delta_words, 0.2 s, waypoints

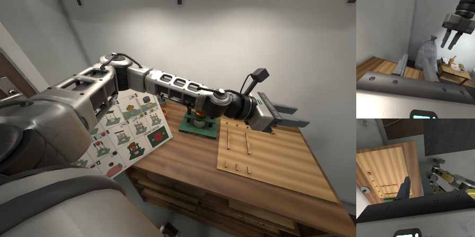R 455 205 67, 0 100 0, -21 0 -98, 28. L 304 207 240, 99 11 -12, -13 2 -99, 40. Base. Head 34 42. Camera 504, 0 67 74, 100 0 0

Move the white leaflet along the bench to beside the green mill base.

R right 0 L left 39 up 25 away 19 cw 5 tipright 1 E499500
